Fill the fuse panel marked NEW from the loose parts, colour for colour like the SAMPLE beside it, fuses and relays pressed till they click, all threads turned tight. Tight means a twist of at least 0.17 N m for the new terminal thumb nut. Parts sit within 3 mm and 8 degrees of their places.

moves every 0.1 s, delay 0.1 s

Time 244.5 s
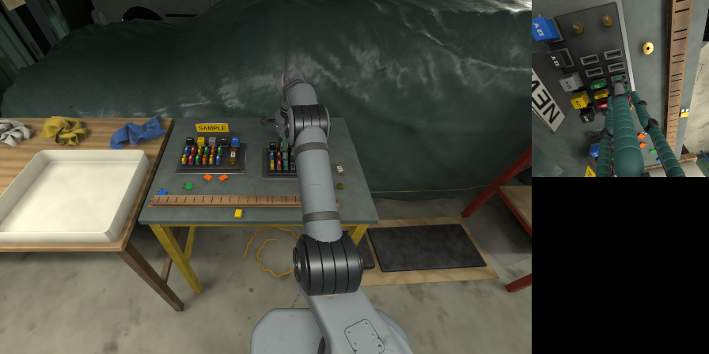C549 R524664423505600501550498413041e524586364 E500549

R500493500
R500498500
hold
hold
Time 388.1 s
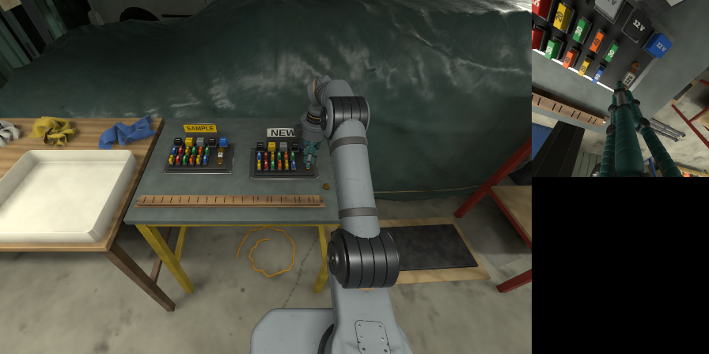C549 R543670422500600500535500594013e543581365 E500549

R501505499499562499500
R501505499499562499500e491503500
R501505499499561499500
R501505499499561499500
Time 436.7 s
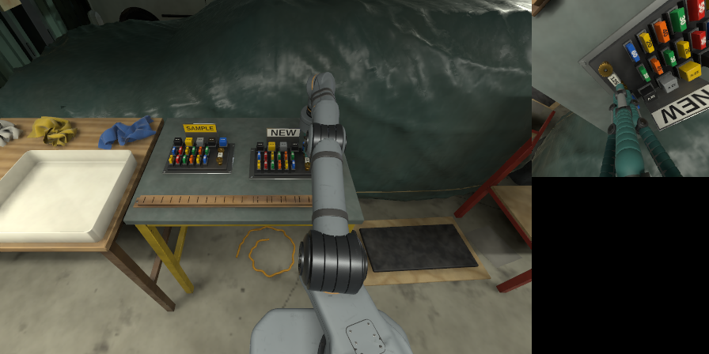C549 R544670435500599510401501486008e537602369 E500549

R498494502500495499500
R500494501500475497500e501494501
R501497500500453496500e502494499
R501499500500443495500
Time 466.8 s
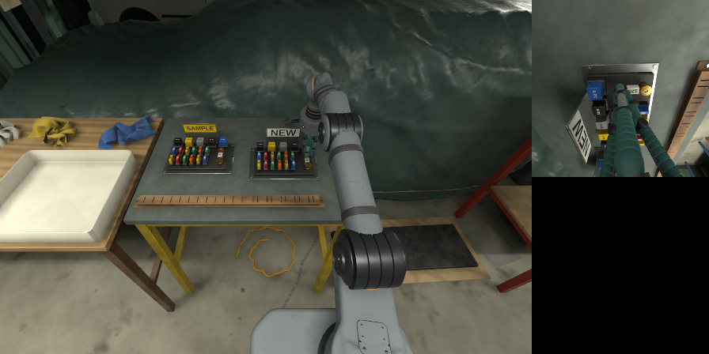C549 R543671435500600510555508417008e545594370 E500549

R500505503500561506500
R500505503500561505500
R499505503500561505500
R499505503500560505500
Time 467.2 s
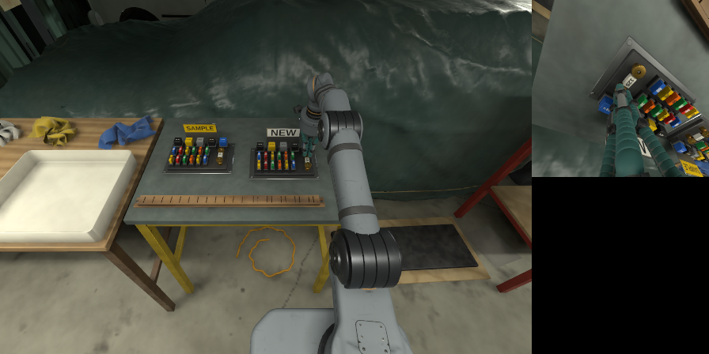C549 R543671435500600510469509405008e544593369 E500549

R499505503500561505500e500502499
R498505502500561505500e500500499
R499505502501557505500e497498501
R499505503501536504500
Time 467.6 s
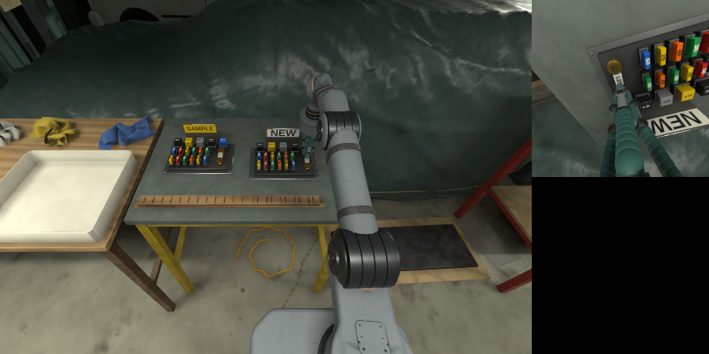C549 R543671435500600510407504464008e543593370 E500549

R499505503500514501500
R500505503500503500500
hold
hold
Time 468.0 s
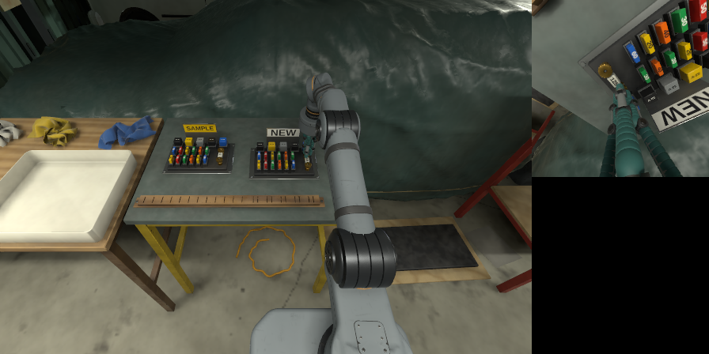C549 R543671435500600510401502485008e543592369 E500549

R500500502
R500495502500496500500
R500495502500476498500
R500497501500453496500
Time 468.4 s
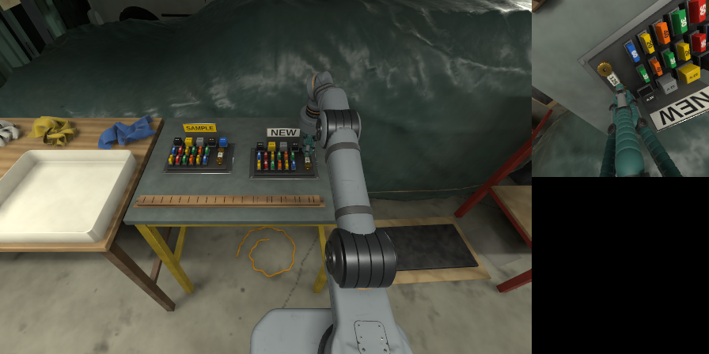C549 R543670435500600510402502478008e543592368 E500549

R500499500500442495500
R500500500500440494500
R500500500500440494500
R500500500500440495500
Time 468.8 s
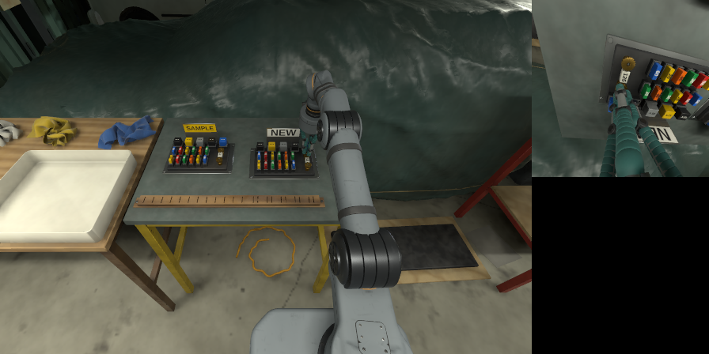C549 R543669435500600510452509413008e544593369 E500549

R501500500500440495500
R500500500500440495500
R500500500500441495500
R500500500500440495500
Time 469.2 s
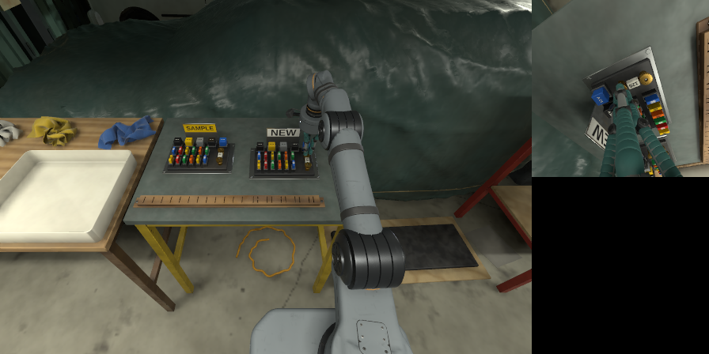C549 R543669435500599510538509408008e545593369 E500549

R500501500500440494500
R500500500500440494500
R500500500500440494500
R500500500499440495500
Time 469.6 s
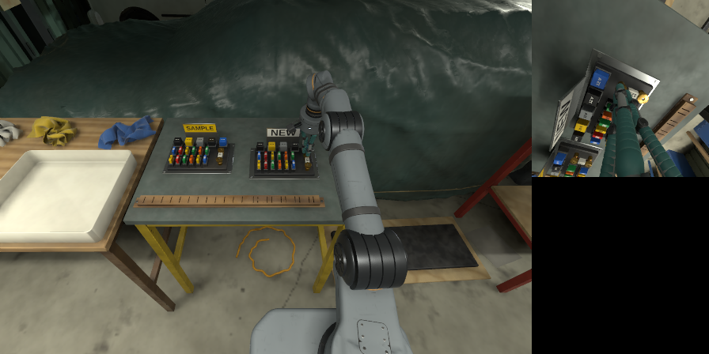C549 R543669435500599511596503472008e545593369 E500549

R500500499499440495500
R500501500500439494500
R500500500500440494500
R500500500500440494500
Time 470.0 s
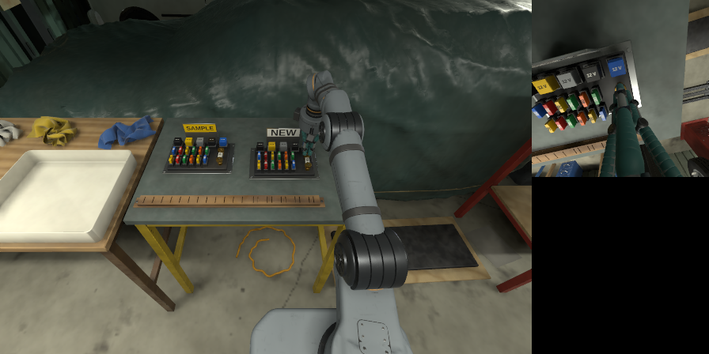C549 R543669435500599510582494557008e545593369 E500549

R500500500500440495500
R500500500500441495500
R501500500500440494500
R500501500500444494500
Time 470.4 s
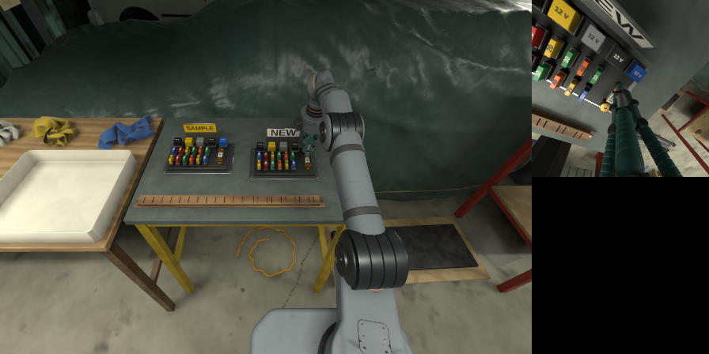C549 R543669435500599510507490599008e545594369 E500549

R499505500500465497500
R499509500500492499500
R500508499500523502500e502506502
R500505500500547504500
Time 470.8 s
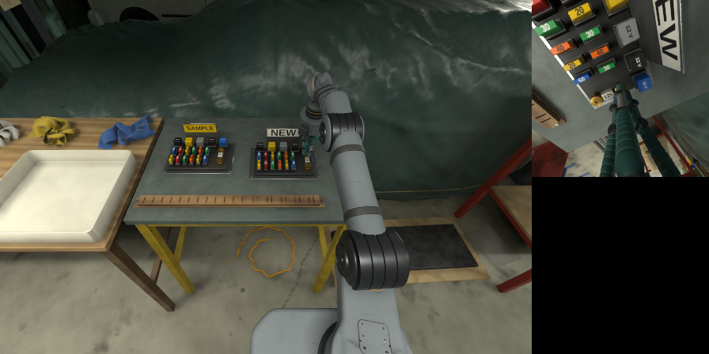C549 R543671435500599511470490595008e545594369 E500549

R500505501499558506500
R499505500499561506500
R499505501500561506500
R499505501500561506500
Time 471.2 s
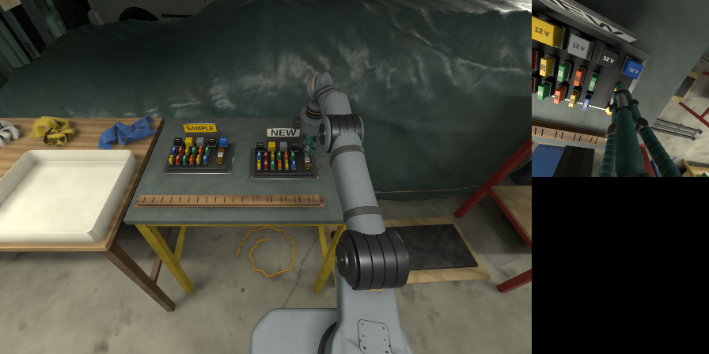C549 R544671435500600510552491585008e546595369 E500549

R498505502500561506500
R497505502500561506500e500502501
R498505502500561505500e500503500
R498505502500561506500e500502500
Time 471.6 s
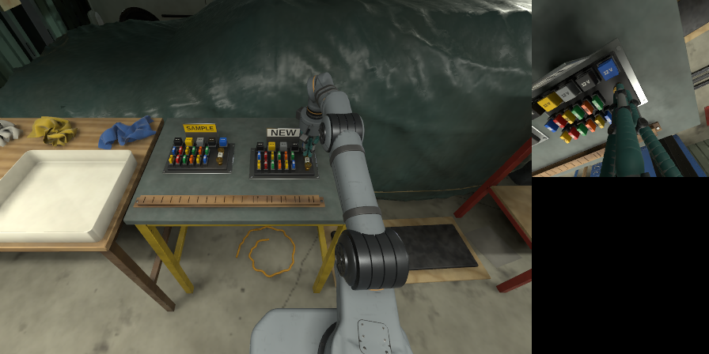C549 R544671435500600510599499513008e546594369 E500549

R497505502500561506500
R496506502501561506500
R495506502501561506500
R496506502500561506500
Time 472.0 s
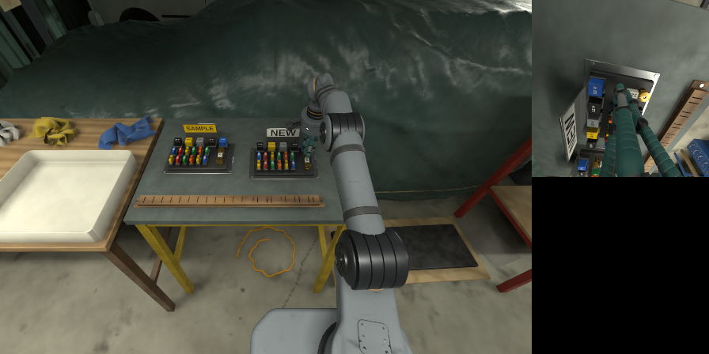C549 R544671435500599510572507431008e546594370 E500549

R496506503500560506500e499505502
R496506503500561505500
R496506503500562506500
R497506503501561506500
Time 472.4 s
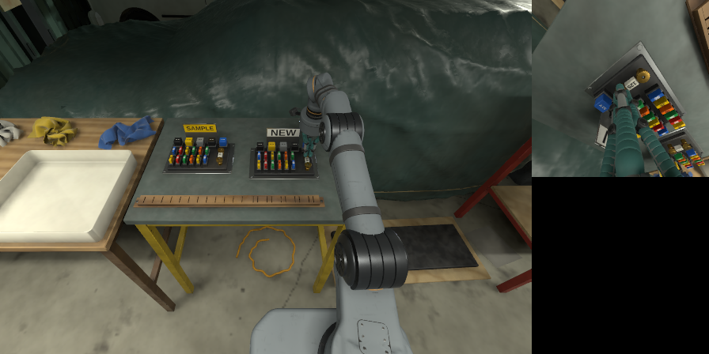C549 R543671435500600510491510401008e545594369 E500549

R498506502500561506500
R497506502500561506500
R496506502500561506500
R495506502500557505500
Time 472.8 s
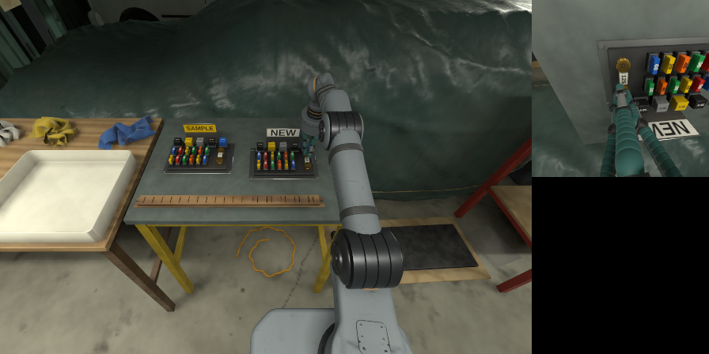C549 R544671435500599510417506445008e545593369 E500549

R495506502500537503500
hold
hold
hold
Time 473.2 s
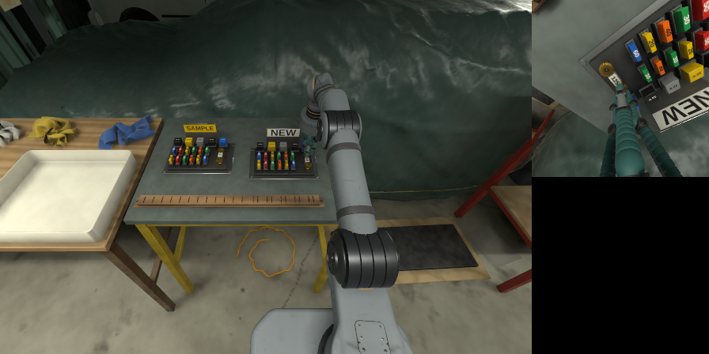C549 R544671435501599510401502485008e544592369 E500549

R497498502
R497491502500499501523
R499490502500490499500
R502495500500479498500
R501500499500467497500
